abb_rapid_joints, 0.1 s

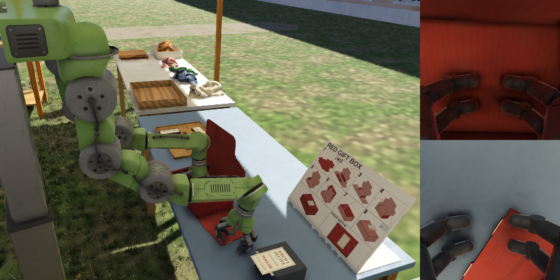R joints 16 0 41 44 46 -115 -103, 469 -278 8, -12 17 -98, -55 81 21, 45, tips 18 -31 131, 18 30 131, -18 30 131, -18 -30 131. L joints -20 7 30 49 32 -103 -38, 507 46 1, 1 0 -100, -1 100 0, 29, tips 18 22 131, 18 -22 130, -18 -23 131, -18 23 131. Torso joints 785. Base. Camera -62 -989 848, 46 77 -45, 87 -50 3
T_ROB_R: MoveAbsJ [16.3,-0.1,41.0,43.6,45.6,-115.3,-102.6], vmax, fine, tool0;
T_ROB_R: g_MoveTo 45.2;
T_ROB_R: Set_thumb [18.4,-30.8,130.5];
T_ROB_R: Set_index [18.4,30.4,130.6];
T_ROB_R: Set_middle [-18.4,30.3,130.8];
T_ROB_R: Set_ring [-18.4,-30.2,130.6];
T_ROB_L: MoveAbsJ [-19.7,6.7,30.0,49.0,31.6,-102.8,-37.6], vmax, fine, tool0;
T_ROB_L: g_MoveTo 28.6;
T_ROB_L: Set_thumb [18.2,22.5,130.7];
T_ROB_L: Set_index [18.4,-22.1,130.5];
T_ROB_L: Set_middle [-18.4,-23.0,130.7];
T_ROB_L: Set_ring [-18.4,22.7,130.8];
Set_torso [784.9];
Set_base [0.0,0.0,0.0];

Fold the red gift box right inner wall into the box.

T_ROB_R: MoveAbsJ [16.2,0.2,40.9,43.3,45.7,-115.4,-102.5], vmax, fine, tool0;
T_ROB_R: g_MoveTo 44.8;
T_ROB_R: Set_thumb [18.4,-30.3,131.3];
T_ROB_R: Set_index [18.4,30.4,130.5];
T_ROB_R: Set_middle [-18.4,30.4,130.7];
T_ROB_R: Set_ring [-18.4,-30.3,130.5];
T_ROB_L: MoveAbsJ [-19.7,7.0,29.1,48.5,30.8,-101.7,-38.0], vmax, fine, tool0;
T_ROB_L: g_MoveTo 35.0;
T_ROB_L: Set_thumb [18.0,24.2,131.5];
T_ROB_L: Set_index [18.4,-26.9,134.3];
T_ROB_L: Set_middle [-18.4,-25.4,132.0];
T_ROB_L: Set_ring [-18.4,23.6,131.5];
